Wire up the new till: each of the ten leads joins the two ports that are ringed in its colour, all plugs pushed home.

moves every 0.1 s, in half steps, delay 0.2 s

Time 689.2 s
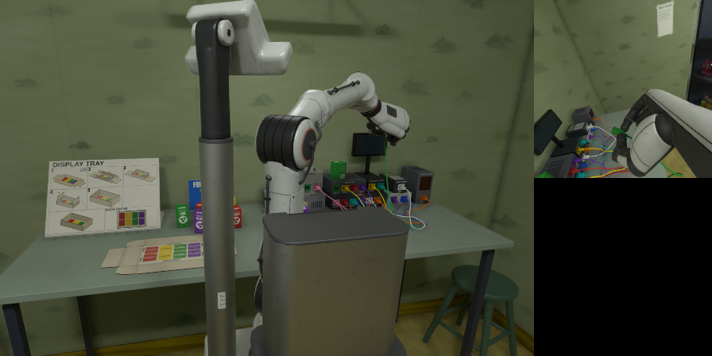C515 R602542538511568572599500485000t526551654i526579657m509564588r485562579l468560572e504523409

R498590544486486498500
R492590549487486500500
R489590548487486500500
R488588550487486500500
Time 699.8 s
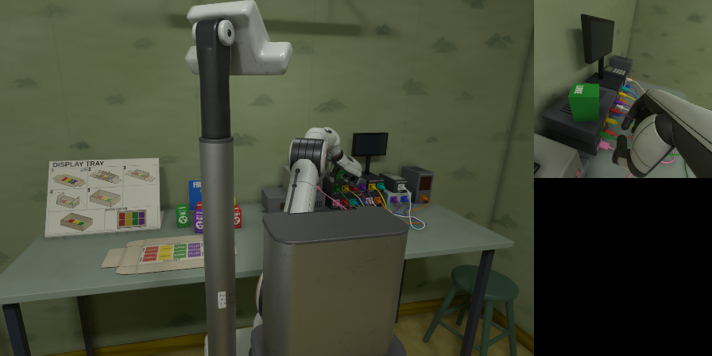C515 R581605600493591540599500517003t524549654i526585657m509562605r486558593l469555584e523542465

R502490463500472500500
R503492455500466500500
R505490451500464500500
R504490452501464502500
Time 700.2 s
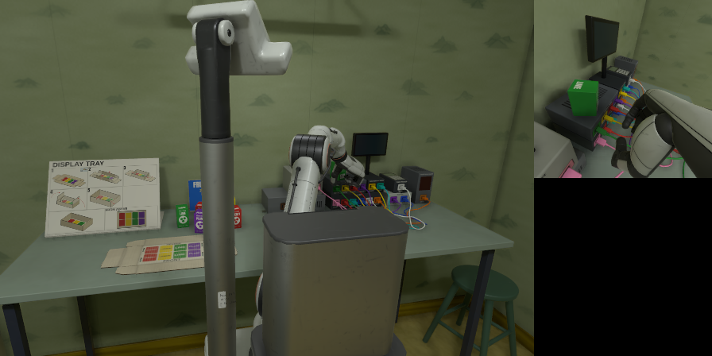C515 R582604596488592538596500529010t524544654i525589657m509562605r486557594l469555584e524538459

R499494453500462503500
R496498452498462501500
R493502455500462500500
R490506454501462502500
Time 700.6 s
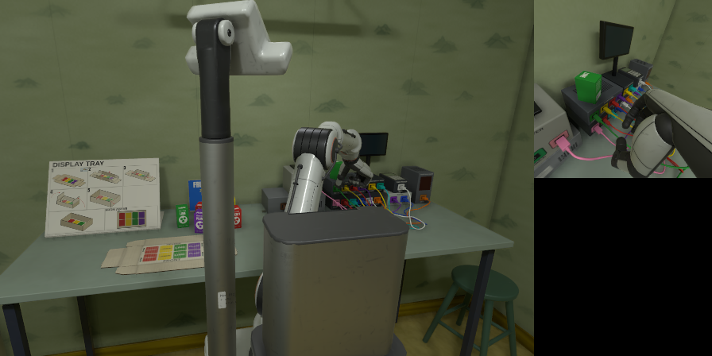C515 R582603585478592534584501554010t524544654i525589657m509562605r486557594l469555584e525533449

R489510453500462503500
R488508454500462503500
R486508455502462503500
R486510455502462503500
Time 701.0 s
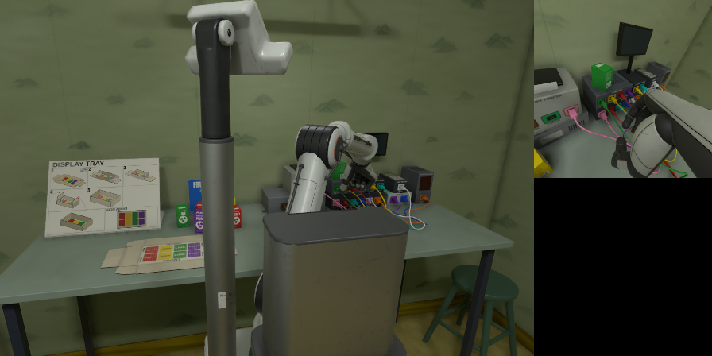C515 R580605575469592526566501575010t524544654i525589657m509562605r486557594l469555584e527531444

R486510455500462503500
R486510455500460503500
R484510457500460503500
R486510455500462503500
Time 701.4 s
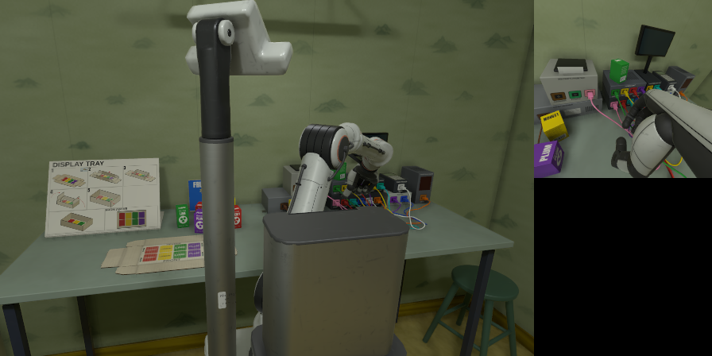C515 R577607565463591517543500590010t524544654i525589657m509562605r486557594l469555584e529531441

R484514452500462503500
R481518449500462503500
R476526443500462503500
R473532438502462503500
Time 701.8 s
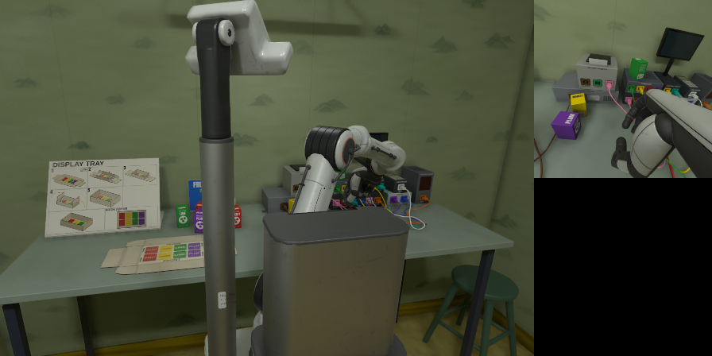C515 R574610555459591507516500599010t524544654i525589657m509562605r486557594l469555584e532532441

R469538433502460503500
R469538433501460502500
R470538435500462503500
R472534441500466503500
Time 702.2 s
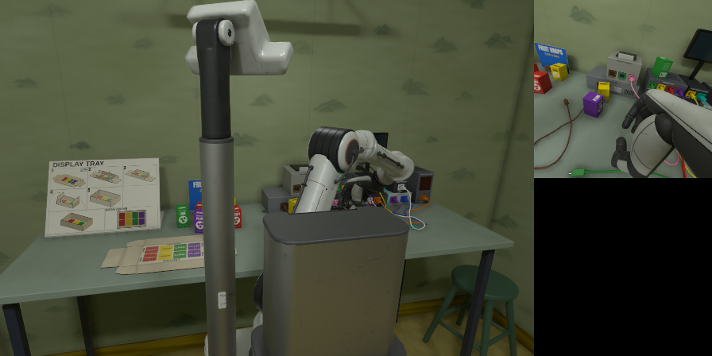C515 R568616542458591498488497599010t524544654i525589657m509562605r486557594l469555584e534532440

R477540450500470503500
R483542461500476503500
R489540476
R494534489498494501500
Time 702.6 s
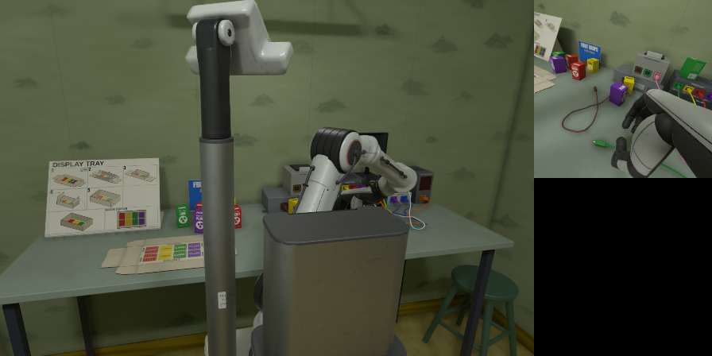C515 R563624529459591489464495593010t524544654i525589657m509562605r486557594l469555584e536532440

R496520495
hold
hold
hold
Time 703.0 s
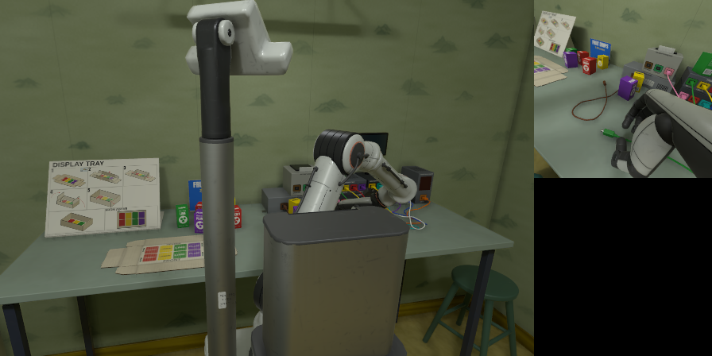C515 R561632526459590486458494590010t524544654i525589657m509562605r486557594l469555584e538534442

R482504499
R467514500497500500500
R466526498
R476534498
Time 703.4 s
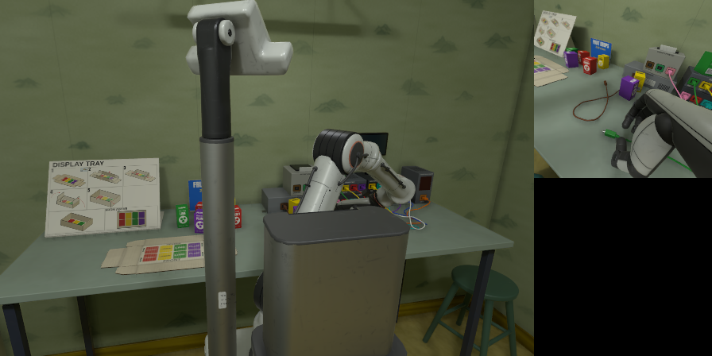C515 R560632526459590486458495591010t524544654i525589657m509562605r486557594l469555584e537534441

R488532497
R494526499
R500516500
hold
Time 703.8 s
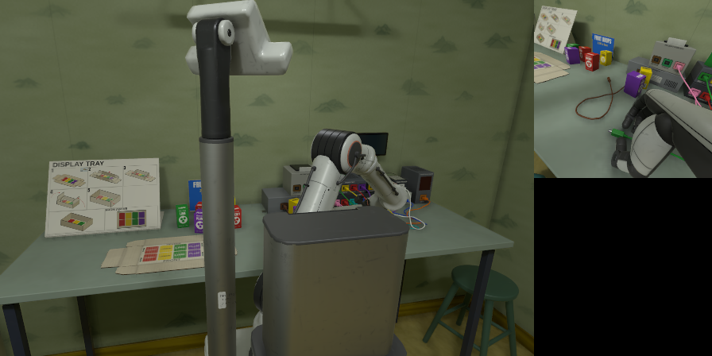C515 R555639525459590485458496591010t524544654i525589657m509562605r486557594l469555584e536534442

R499502498
Rt498499501
Rt498504501i500497500
Rt499506501i501495500
R499504498t499505501
Ri501495500
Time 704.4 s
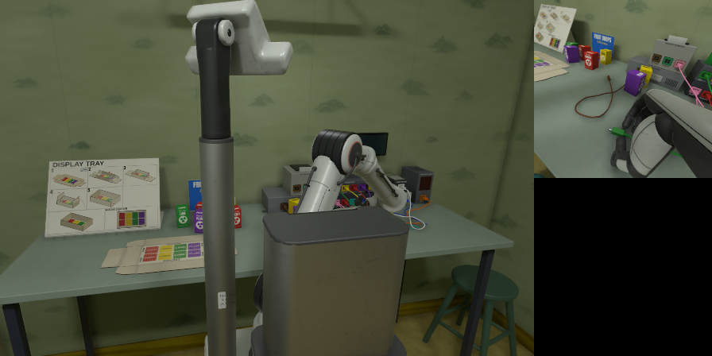C515 R555640525459590485458496591009t525545654i525589657m509562605r486557594l469555584e537534443

Rt499501501i500495500
Ri500495500
Rt499502501i500498500
Rt499506497i501492495m500500498r500500498l501500499
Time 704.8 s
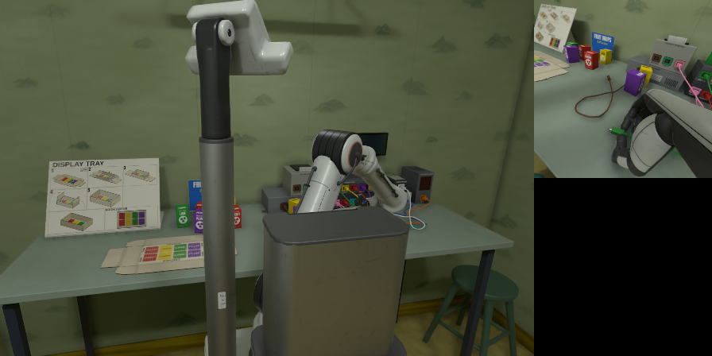C515 R555640525459590485458496591001t526550654i526583657m509562605r486557594l469555584e537534443

Rt501516492i504483490m500499495r500500496l501501496
Rt502523487i505477485r500500496
Rm500500495r500500496l501501496
Rt502523488i501477485m500500495r500500496l501501497
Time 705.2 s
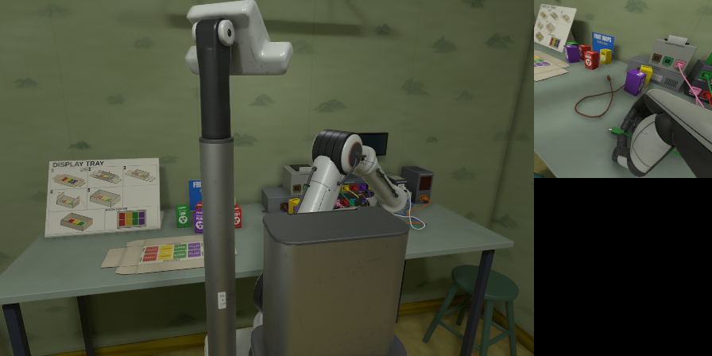C515 R555640525459590485458496591000t526551653i526580656m509562604r486557593l470555584e537534443

Rr500501496l501501497
Rm500500496r500501496l500501497
Rm500500496r500501496l500501497
hold
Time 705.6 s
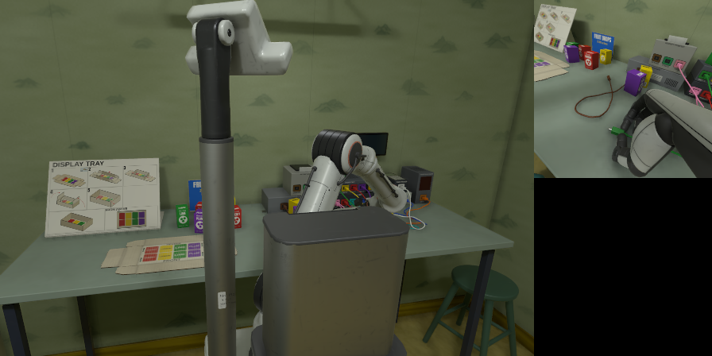C515 R555640525459590485458496591000t526552653i527580656m509562597r486557588l470557579e537534443

Rm500501496r500501496l500501497
hold
hold
R498480501500502500500m500502498r499502498l500501499
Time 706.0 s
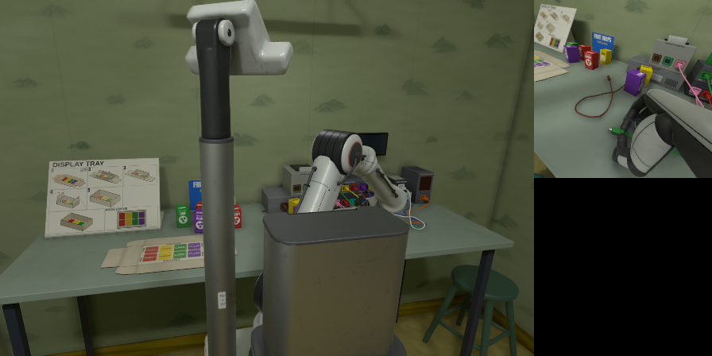C515 R555640525459590485458496591000t526552653i527580656m509562592r486558583l469558575e537534443

R500454507498504501500
R504424515497512502500
R507410522494518502500t502520490i503480488m500500499r500502498l500500499
R509408531492524503500t502516492i503483491m500500498l500500498
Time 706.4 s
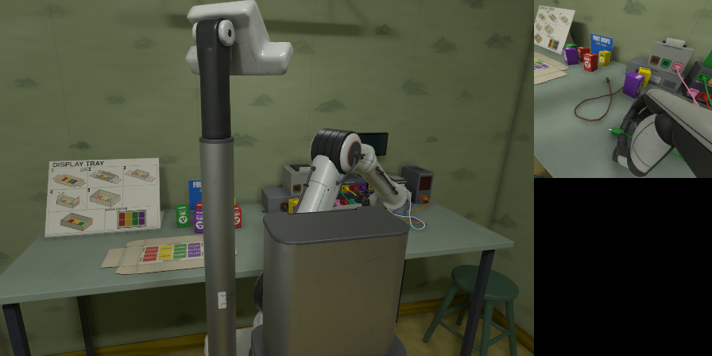C515 R555636526459590485459496591000t526552654i527580656m509564589r486560580l469560573e536533442

R508418537494530505500m500500499l501500499
R505438539496534505500t502519490i500481488
R502458539500536503500t504522488i494480487m500500501
R500472540501536502500t506524487i496478485r500500501
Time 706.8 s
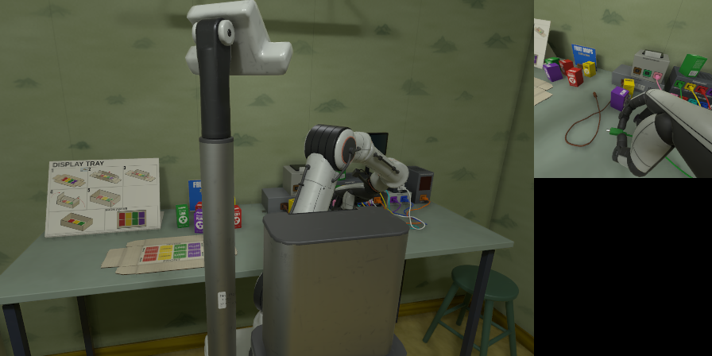C515 R557620532455588487473500596000t526552654i534579657m509564588r486562578l468560571e531530438

R500476540503538500500l500499501
R500478540502538499500
R499476541502538499500i505477485
R499476541502536499500
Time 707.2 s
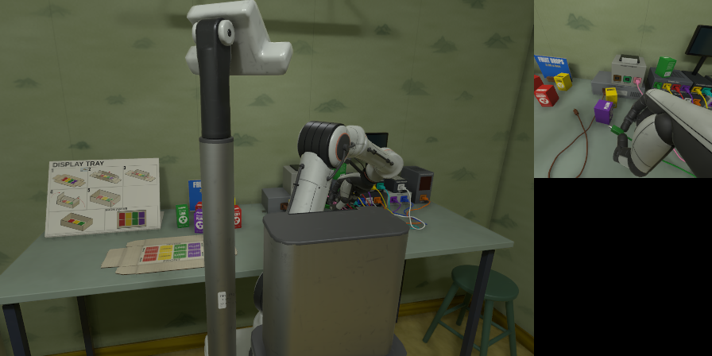C515 R557610543451587500503501600000t524552654i526579657m509564588r486562579l469560572e527528435

R499476541502536499500
R499478538502538499500
R498482537502538499500
R494488535502538499500
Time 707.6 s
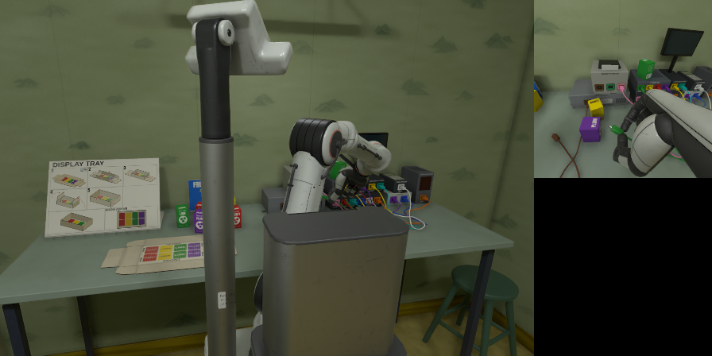C515 R557605553452587513530502595000t524552654i526579657m509564588r486562579l468559572e522526431

R490492533500538497500
R486496528499536496500
R485500527499536496500
R487502525498534497500
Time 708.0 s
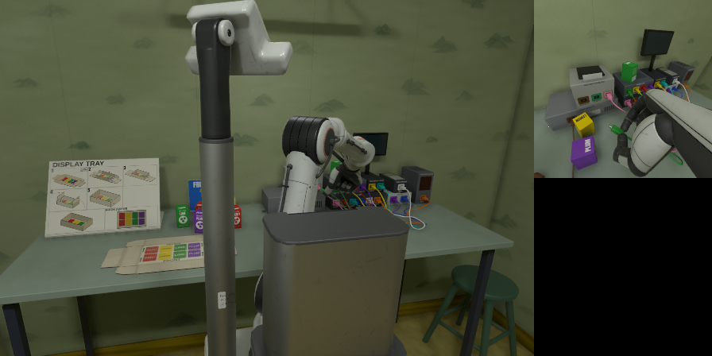C515 R557603561457587524552502585000t525552654i526579657m509564588r486562579l468559572e517525429

R487500525498532497500
R487498525498532494500
R487500525498530494500
R487500525498530497500
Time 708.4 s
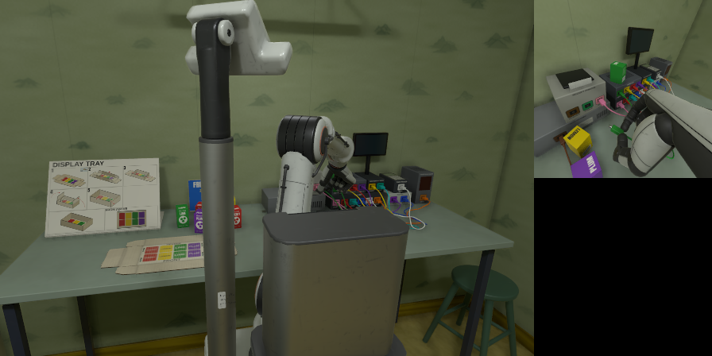C515 R555602567465588533573503569000t525552654i526579657m509564588r486562579l468559572e514524428

R487502525499532496500
R485506527500534493500
R480508530502534486500
R480514530504532482500
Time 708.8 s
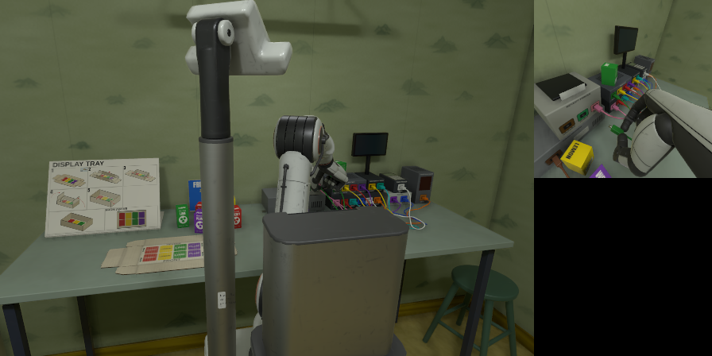C515 R552603574478589539588501548000t525552654i526579657m509564588r486562579l468559572e512525432

R480516530503530480500
R480518533504526482500t506524486
R482524536503520485500
R486532538503514490500
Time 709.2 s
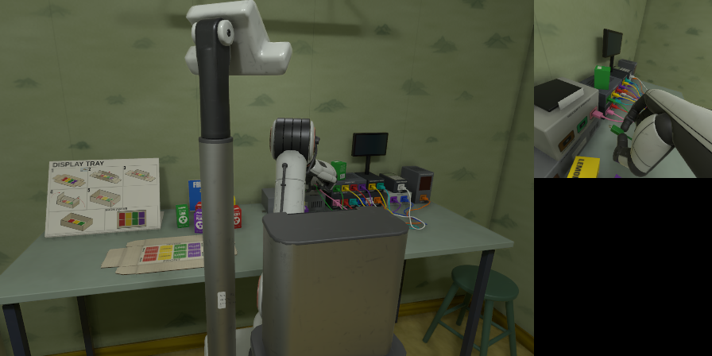C515 R550605581498590544596490525000t525552654i526579657m509564588r486562579l468559572e509527440

R490530533501508494500
R493522523
R497510512
R499502506t505520489i504481488r499500499l501501499
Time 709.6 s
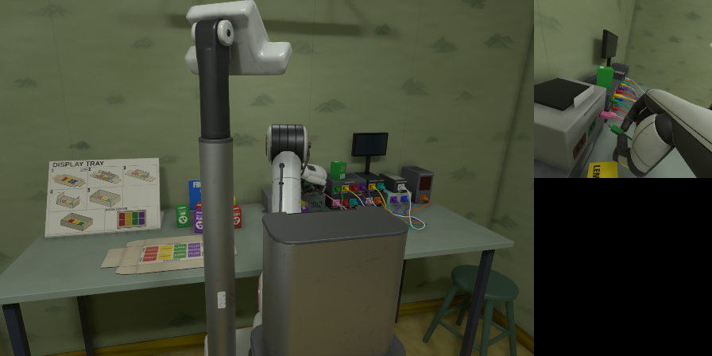C515 R547611589511589545597481514000t525552654i526579657m509564588r486562579l468559572e507532452

R500498503t505516492i503485492m500501498r499501497l500501498
R498498501t504512494i502489494
Rt504511495i502490495m500500499r500500499l501500500
Rm500499501r500500501
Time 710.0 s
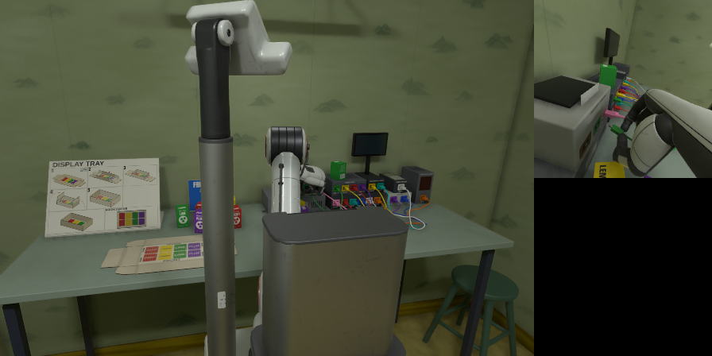C515 R546612592511589545597481514000t525552654i526579657m509565588r485562578l468560571e507533454

hold
hold
R518500481497498510500
R538504464495494519500
